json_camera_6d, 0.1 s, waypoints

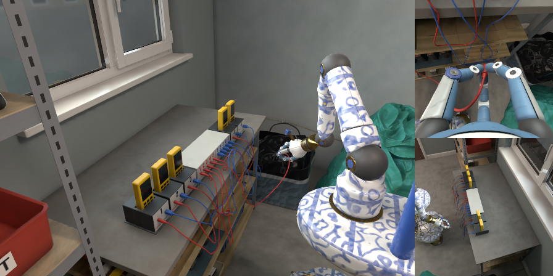R 353 79 1401, -53 30 79, 82 -4 57, 5, tips 0 -9 145, 10 6 146, -10 5 146. Base. Camera 1501, -4 -88 -47
{"arm": {"position": [0.353, 0.079, 1.401], "rotation": [-0.203, -0.952, 0.230, 0.821, -0.038, 0.569], "gripper": 0.005, "thumb": [0.000, -0.009, 0.145], "index": [0.010, 0.006, 0.146], "middle": [-0.010, 0.005, 0.146]}, "base": [0.000, 0.000, 0.000]}

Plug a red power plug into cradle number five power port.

{"arm": {"position": [0.353, 0.070, 1.404], "rotation": [-0.226, -0.959, 0.174, 0.802, -0.081, 0.592], "gripper": 0.034, "thumb": [0.000, 0.017, 0.126], "index": [-0.025, -0.015, 0.114], "middle": [0.026, -0.015, 0.113]}, "base": [0.000, -0.001, 0.000]}
